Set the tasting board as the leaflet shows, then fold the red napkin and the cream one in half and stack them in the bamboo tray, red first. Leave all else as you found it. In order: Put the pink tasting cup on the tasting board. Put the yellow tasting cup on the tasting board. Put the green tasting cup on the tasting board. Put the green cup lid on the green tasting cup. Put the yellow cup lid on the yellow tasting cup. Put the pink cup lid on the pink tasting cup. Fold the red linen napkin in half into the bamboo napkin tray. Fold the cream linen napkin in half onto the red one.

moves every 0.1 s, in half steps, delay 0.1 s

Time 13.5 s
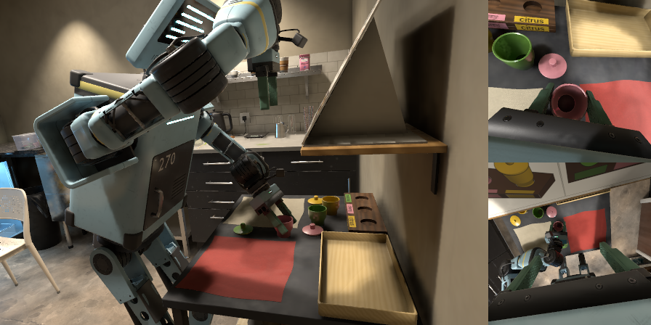C514 R514513437500600501474501404110e477492378 L526601449555576466448500414057e503579542

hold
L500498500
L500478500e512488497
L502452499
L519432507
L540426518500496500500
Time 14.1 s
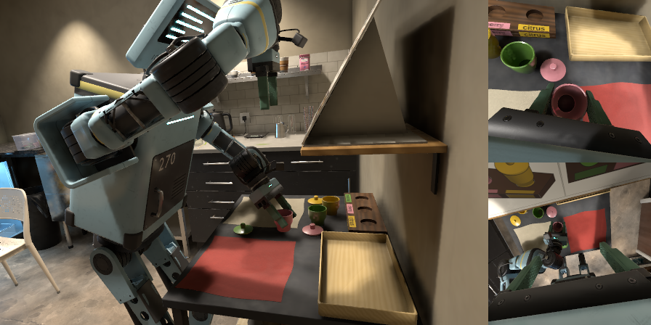C514 R514513437500600501474501404110e477492378 L527592449555576466448500414058e506575541

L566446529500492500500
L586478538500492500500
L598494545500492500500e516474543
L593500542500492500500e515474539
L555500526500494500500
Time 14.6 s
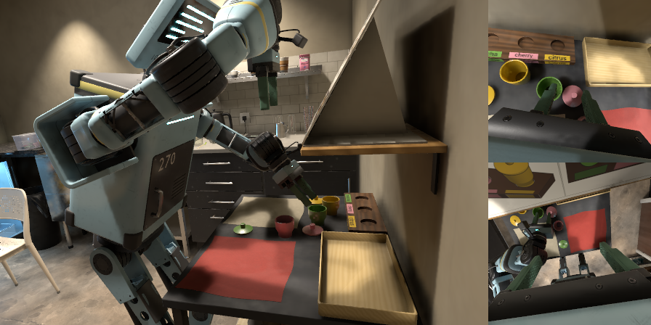C514 R515513437500600501474501404110e477492378 L549585459557576470455500411048e511568549

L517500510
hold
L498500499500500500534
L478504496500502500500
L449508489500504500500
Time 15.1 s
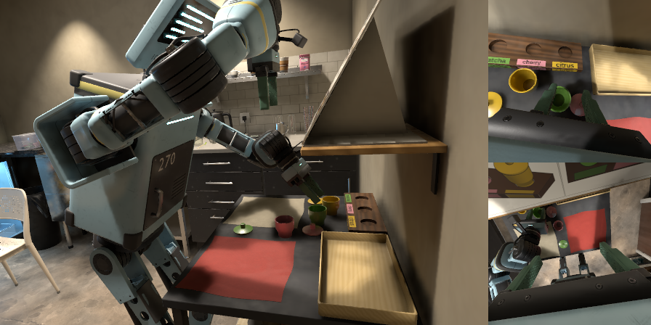C514 R515513437500600501474501404110e477492378 L549585460557576471455499411048e511568550

L418512482500506500500
L400512478500506500500
L400512478500506500500e484524473
L412512481502506499500e486518473
L434510485
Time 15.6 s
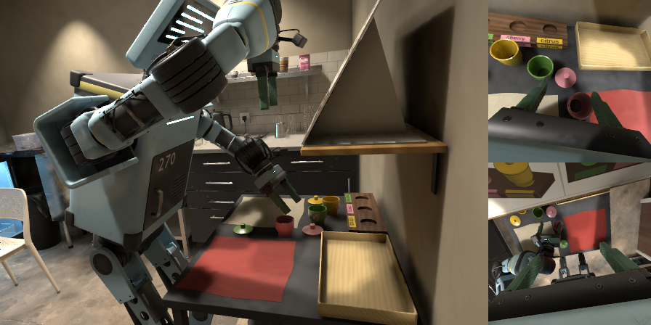C514 R514513437500600501474501404110e477492378 L526588455556576468450500413082e507574544

L454506490501504502500
L476506494
L493506496
L501504498500500500500
hold
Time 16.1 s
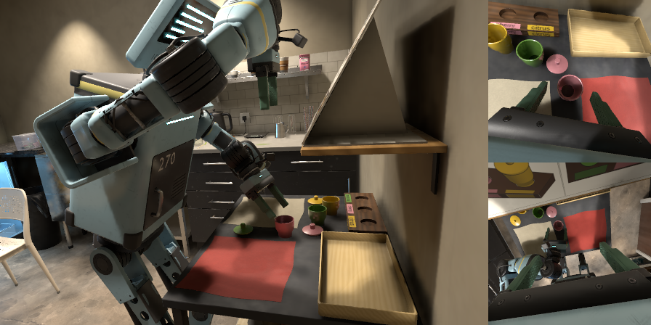C514 R514513437500600501474501404110e477492378 L520590453555577467449500414082e505576542

hold
L512520492
L522538483
L526542482
L524536483
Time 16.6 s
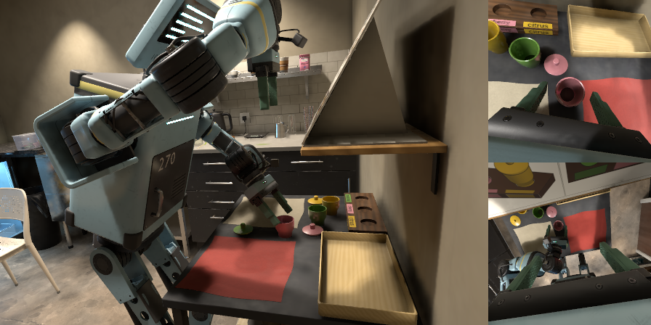C514 R514513437500600501474501404110e477492378 L523596451555577467449500414082e504577542

L519530486
L514524490
L507514496
hold
hold
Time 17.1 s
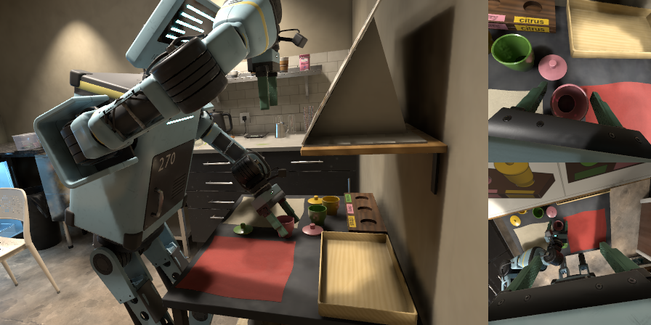C514 R514513437500600501474501404110e477492378 L527601449555577467449500414082e503578541

L500498500500500500466
Le506494500
hold
hold
L500496500
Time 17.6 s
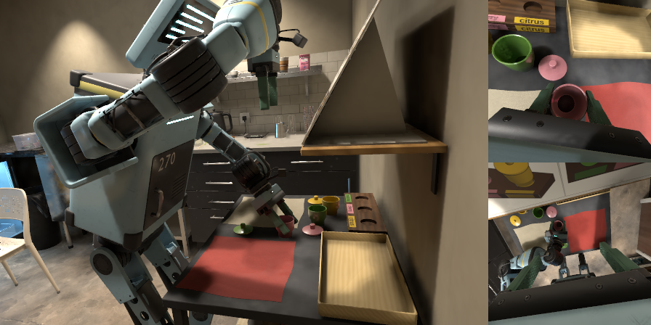C514 R514513437500600501474501404110e477492378 L527601449555577467449500414057e504578541

L500472500
L502442501
L514418506500498500500
L530410517500496500500
L557434534500494500500e530462519
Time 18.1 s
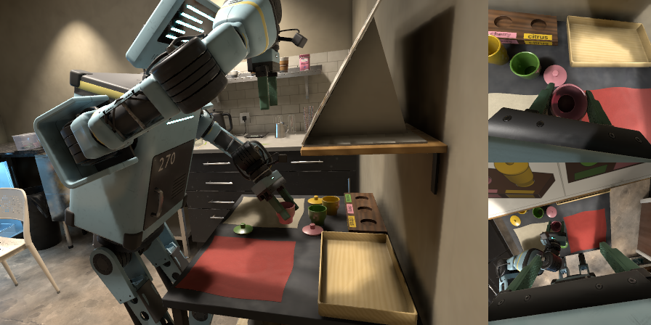C514 R514513437500600501474501404110e477492378 L530585450555577468450500413057e509573539

L581468552500490500500e523468545
L595492563500488500500
L597498564499488498500
L596500562499488498500
L598500562500490500500
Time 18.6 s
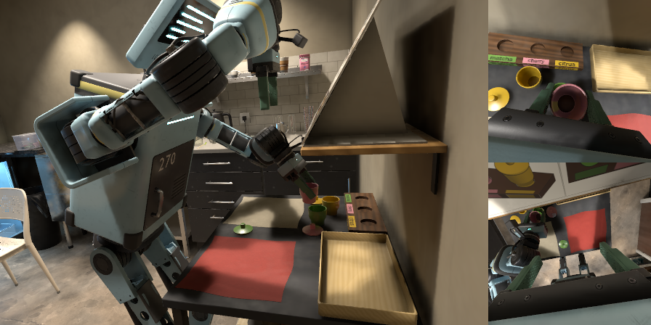C514 R514513437500600501474501404110e477492378 L554581466559577473459500409057e512566553

L601506555500490500500
L602512546499490498500e508480521
L603522527501492498500e511482501
L602532509
L591538491500498500500
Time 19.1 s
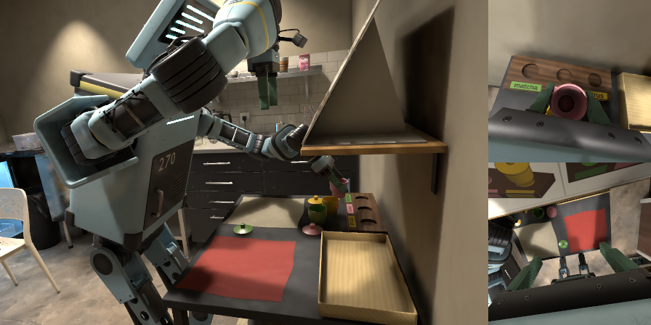C514 R514513437500600501474501404110e477492378 L581586476560577478465500406057e514562555

L576538483
L555530482
L535520486
L516512491
hold
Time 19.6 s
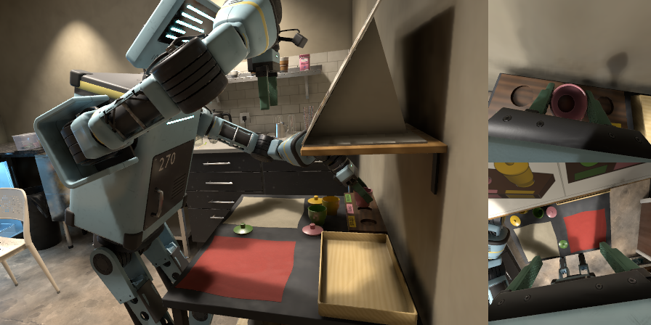C514 R514513437500600501474501404110e477492378 L595593472560577478466500406057e516561547

L500504500
hold
hold
hold
L502510499
L504520499
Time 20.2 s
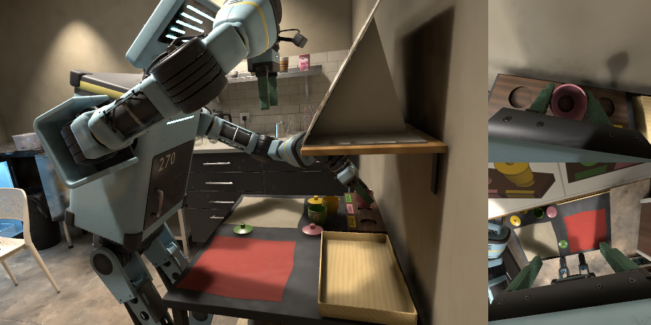C514 R514513437500600501474501404110e477492378 L595593473560577478466500406057e516561546

L504526499
L502522499
L499512498
hold
L498502501
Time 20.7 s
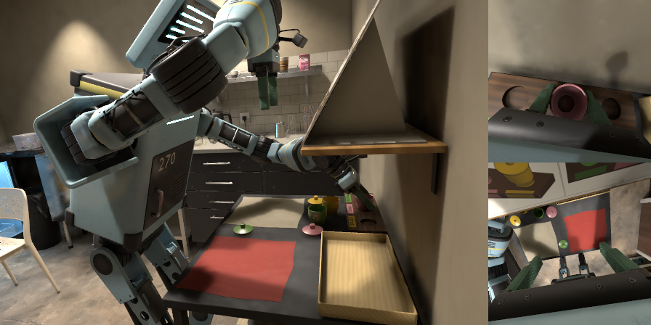C514 R514513437500600501474501404110e477492378 L595598472561577478466500406057e515563546

hold
L500502500500500500518
hold
L500500500
hold
L496496501
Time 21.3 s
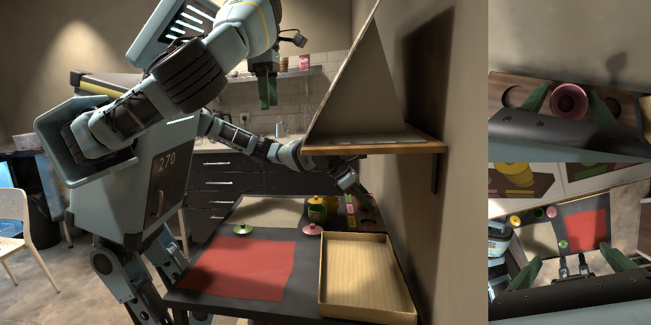C514 R514513437500600501474501404110e477492378 L595598472561577478466500406075e515563546

L483478507
L466458514e501492533
L443442520e499490548
L424436526
L409450530
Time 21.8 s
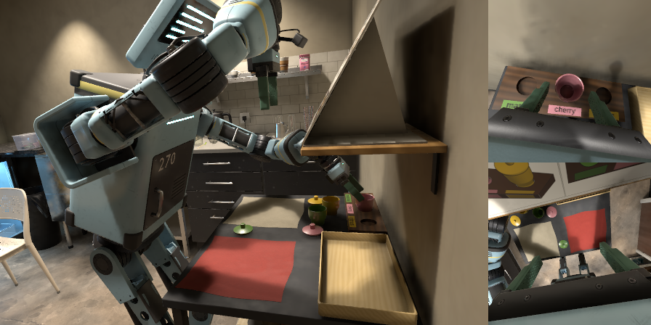C514 R514513437500600501474501404110e477492378 L584587476561576478466500406075e514562555

L402470530501500502507
L410500527
L425524523
L447534517e478514533
L467528509500502500500e486508523
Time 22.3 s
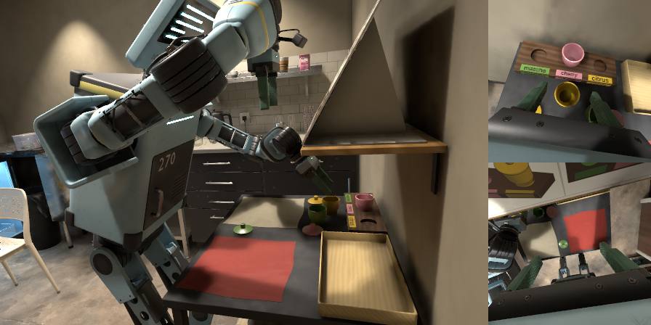C514 R514513437500600501474501404110e477492378 L563587483561576478466500406082e508566567

L487518504
L498512501
L504504499
hold
hold
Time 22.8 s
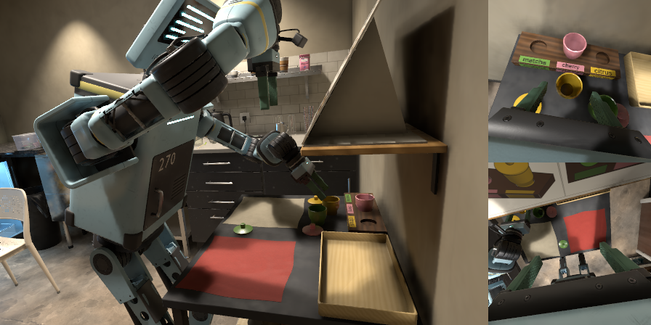C514 R514513437500600501474501404110e477492378 L561590483561576478465500406082e507567568

hold
L515516496
L530532489
L534540486499500502500
L530536489
L523530492
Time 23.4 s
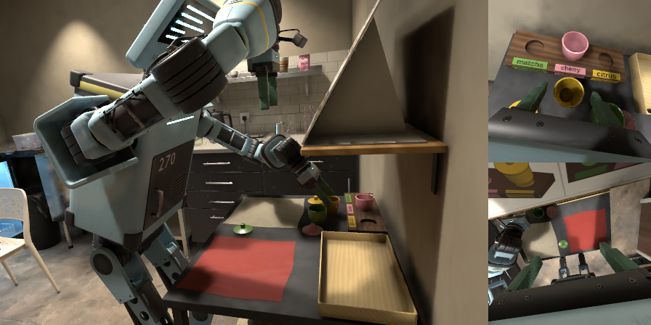C514 R515513437500600501474501404110e477492378 L567596481560577477465500406082e507569565

L517522493
L510512497
hold
hold
L500500500500500500466
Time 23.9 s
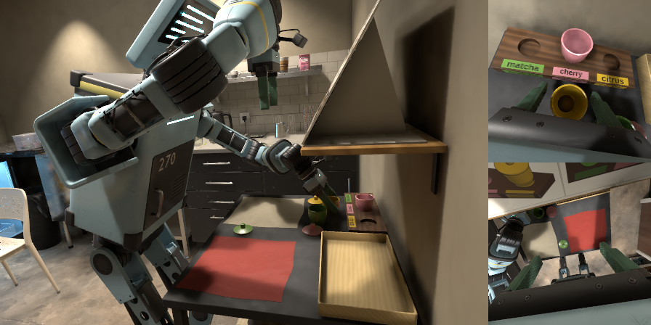C514 R514513437500600501474501404110e477492378 L570600480560577477465499406082e507569563

hold
L500500500
hold
hold
hold
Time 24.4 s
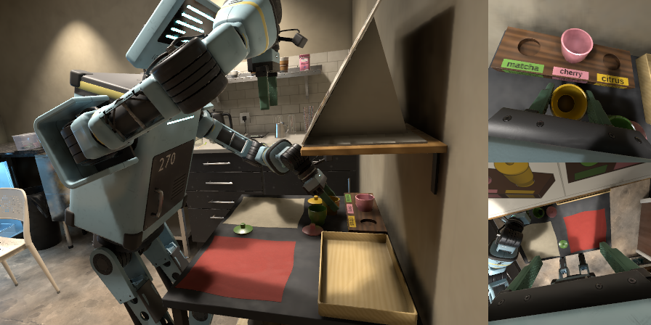C514 R514513437500600501474501404110e477492378 L570600480560577477465500406057e507569563

L499496498
L502476491
L506456477
L518460445500504500500
L528480413
L538490400500504500500e529482403
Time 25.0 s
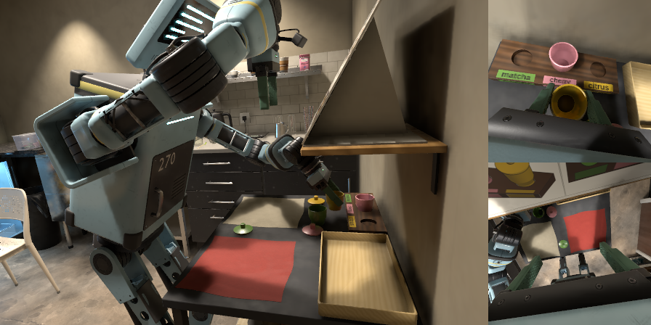C514 R514513437500600500474501404110e477492378 L574593469559577476463499407057e511567552

L545492402499506498500e525474406
L552494421
L555496443
L548496466
L538498481
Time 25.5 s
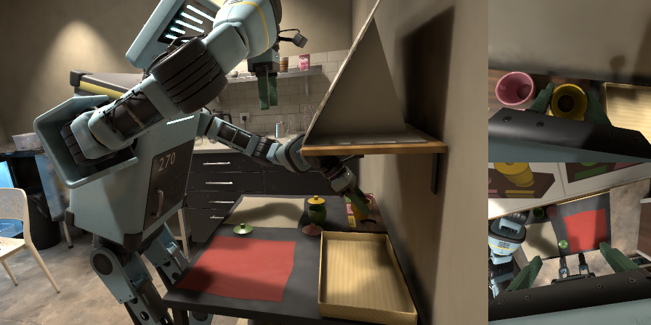C514 R514513437500600501474501404110e477492378 L586592450559577475461499408057e516560531

L521502494
L506504500
L500504500500502500500
hold
hold
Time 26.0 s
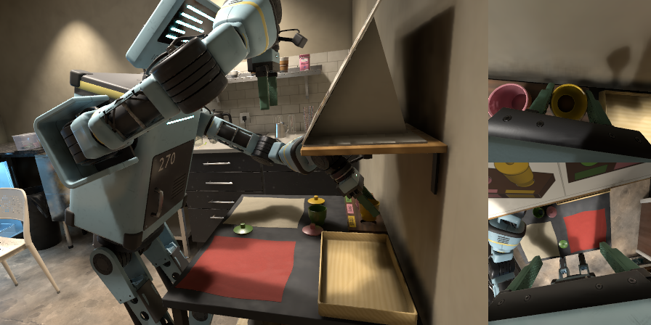C514 R514513437500600501474501404110e477492378 L589593449559577474460499408057e516560529

hold
L498512501
L496522501
L496528499
L500522500
L500514500
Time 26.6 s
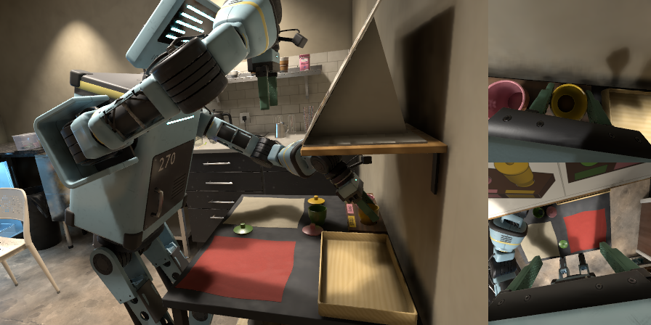C514 R514513437500600501474501404110e477492378 L589598449558577474460499408057e515562529

hold
hold
L500502500500500500518
hold
hold
L500500500
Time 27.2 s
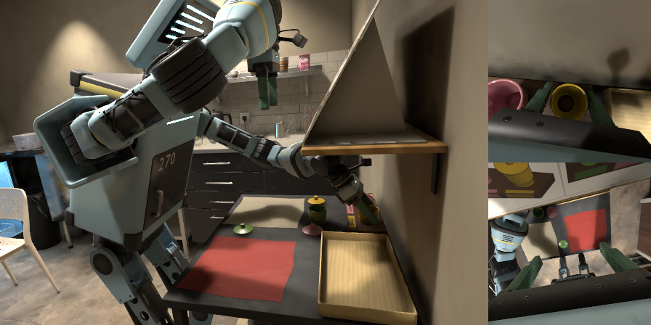C514 R514513437500600501474501404110e477492378 L589598449559577474460500408075e515562529

L490488503
L476470511
L457452518
L439444526e505498548
L421450531
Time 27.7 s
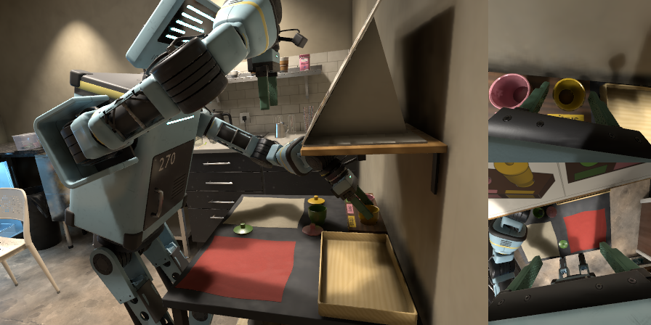C514 R515513437500600501474501404110e477492378 L582591452559576474460500408075e516562536

L410468534
L402486534501500502500
L400494535
L406502535e483520542
L420512535502502499500
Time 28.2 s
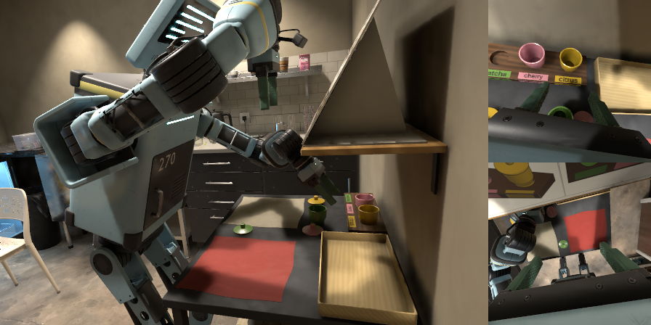C514 R514513437500600501474501404110e477492378 L557585461559576474460499408075e512568549

L442520531502502501507
L469522523501502502500
L489520513500502500500
L499514504
L502508499
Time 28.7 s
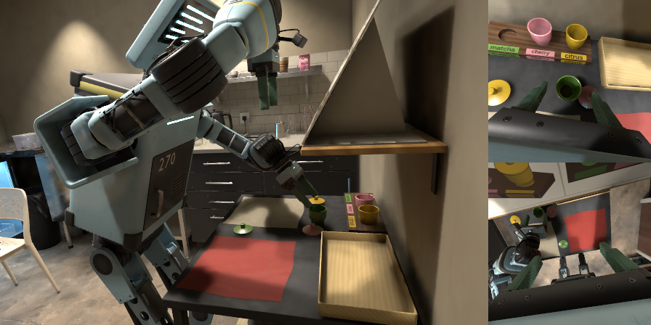C514 R514513437500600501474501404110e477492378 L547589467559576473458500409082e508571556

hold
hold
hold
L513518494
L523534487
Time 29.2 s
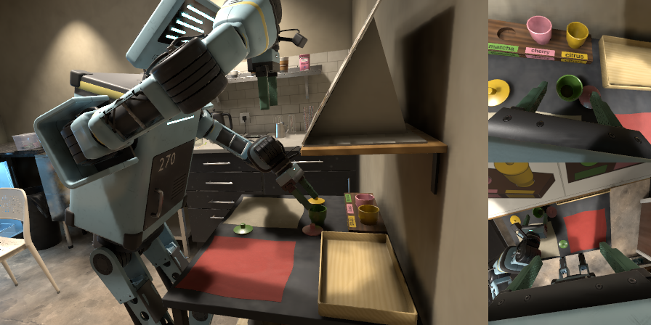C514 R514513437500600501474501404110e477492378 L548591467559576473458500409082e508571555

L527540486
L525536487
L521530492
L515524494
L509512495
